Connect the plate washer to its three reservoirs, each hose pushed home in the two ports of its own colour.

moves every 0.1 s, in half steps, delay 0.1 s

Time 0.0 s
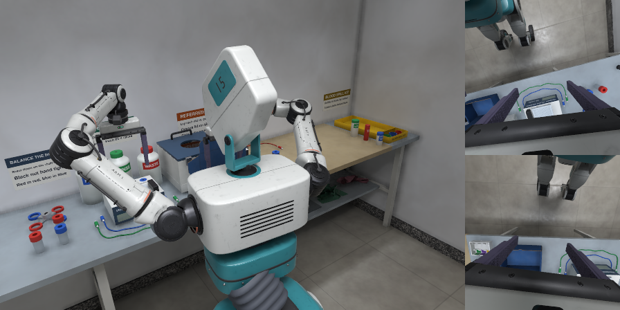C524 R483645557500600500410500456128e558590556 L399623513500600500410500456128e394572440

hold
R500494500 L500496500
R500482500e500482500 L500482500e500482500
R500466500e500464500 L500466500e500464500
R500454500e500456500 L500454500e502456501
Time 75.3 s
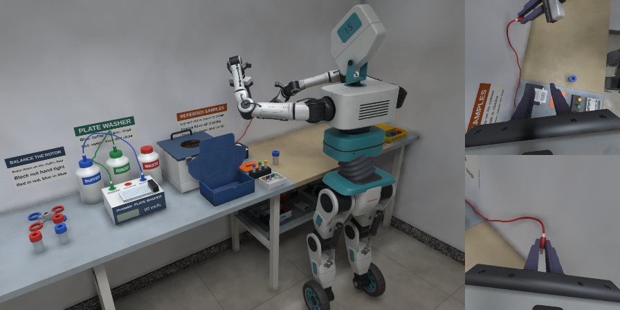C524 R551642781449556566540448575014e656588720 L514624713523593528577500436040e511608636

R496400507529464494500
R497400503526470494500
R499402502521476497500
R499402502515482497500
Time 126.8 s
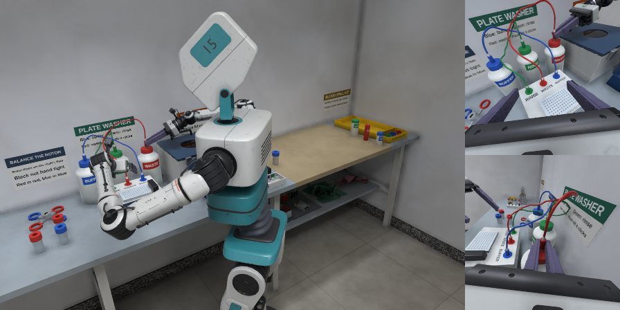C524 R378651643414539466463500593014e510614656 L367656573490557581599500512127e407639455

R504542501
R504548501
R504556501
R504562501
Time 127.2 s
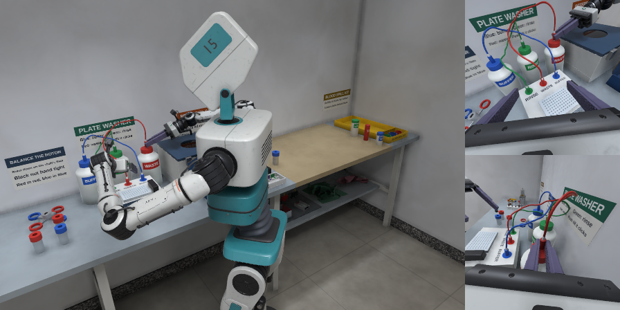C524 R378652643413536466463499593014e510616656 L367656573490557582599501512127e407639455

R504562501
R504562501
hold
hold
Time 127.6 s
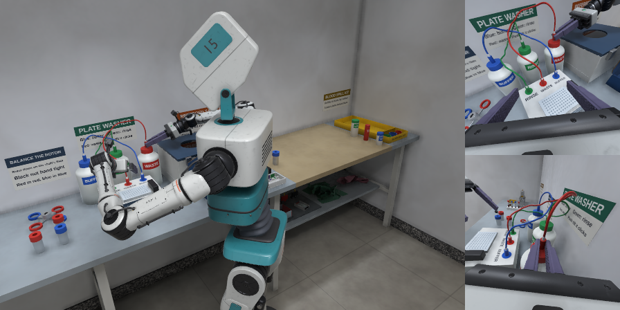C524 R378653643413535466463499593014e510616656 L367656573490557582599501512127e407639455

R504564501
R504568501
R504570501
R504574501
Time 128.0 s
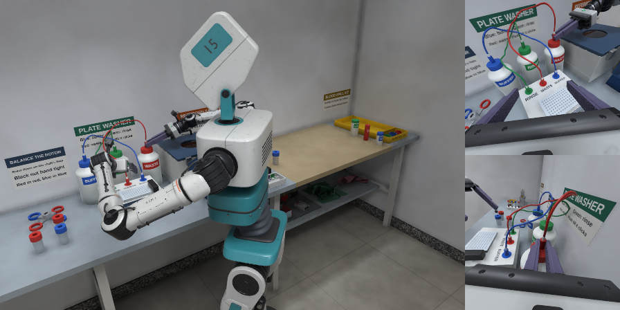C524 R378653643413535466463499593014e510617656 L367656573489557582599501512127e407639455

R506578502
R506580502
hold
hold
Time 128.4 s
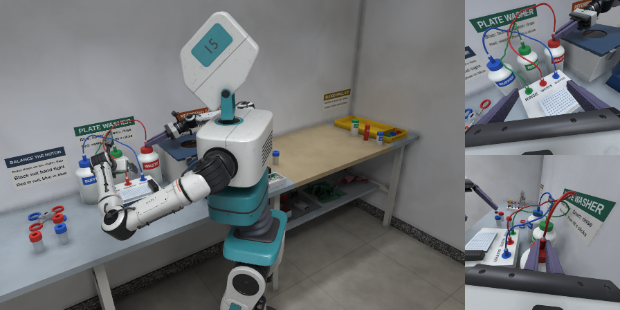C524 R378653643412534466463499593014e510617656 L367656573489557582599501512127e407639455

R504580501504498480500
R504582501504498477500
R504578501504498477500
R504578501504500474500
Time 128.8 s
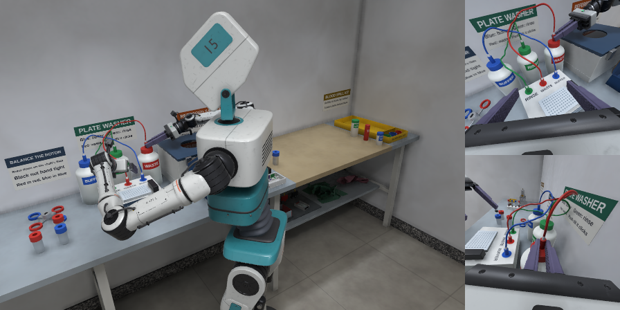C524 R378654643413536466463499593014e509617656 L367656573489557582599501512127e407639455

R504578501504500474500
R504578501504498477500
hold
hold
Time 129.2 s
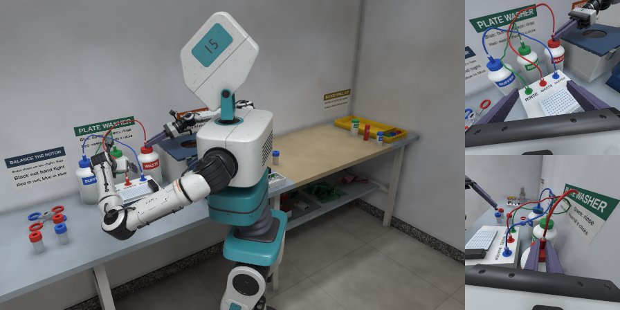C524 R378654643414539466463500593014e508616656 L368656573489557582599501512127e407639455

R504566501503498481500
R504552501503498484500
R503540500502498489500
R503526500502498491500
R503514500501498493500
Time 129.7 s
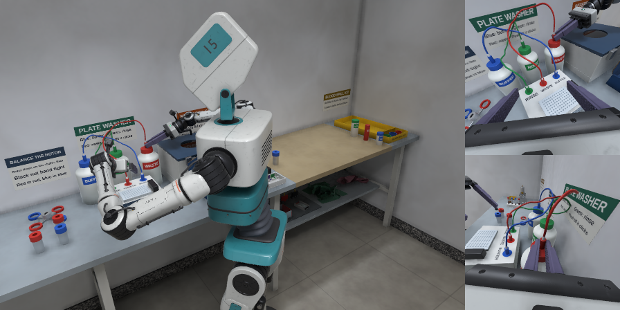C524 R378654643414539466463500593014e509615656 L367656573490557582599501512127e407639455

R502504501501498496500
R502498501
R502496501
R503494500
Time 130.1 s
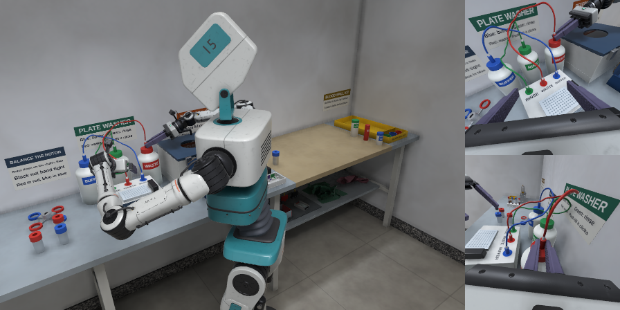C524 R378654643415540466463500593014e509615656 L367656573490557581599500512127e407639455

R503494500500500500500
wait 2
R502498501
R502502501500500500526
hold
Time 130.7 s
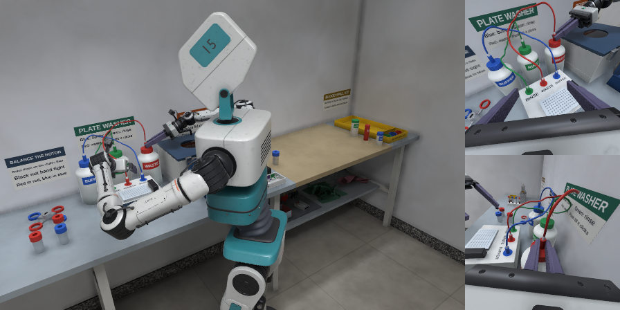C524 R378654643415541466463500593014e509615656 L367656574490557581599500512127e407639455

hold
hold
hold
hold
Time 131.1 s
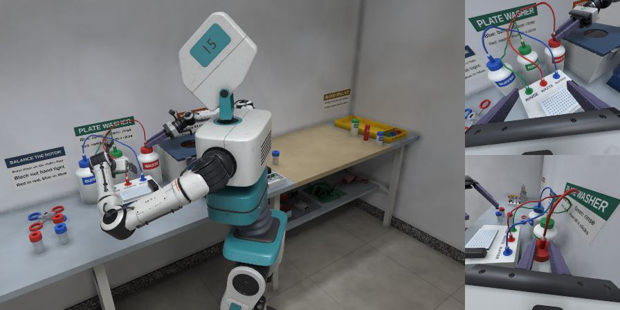C524 R378654643415541466463500593040e509615656 L367656573490557581599500512127e407639455

R504500501
R525490508
R545474518
R564454526
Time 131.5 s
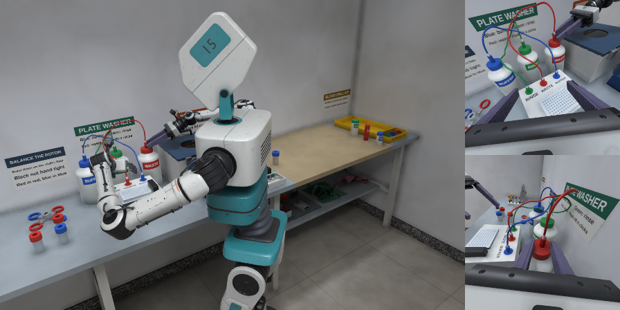C524 R380653644415541466463500593040e511614656 L367656573490557581599500512127e407639455

R576440528500500500540
R577432530
R572434527498498499540
R557452523498498499540
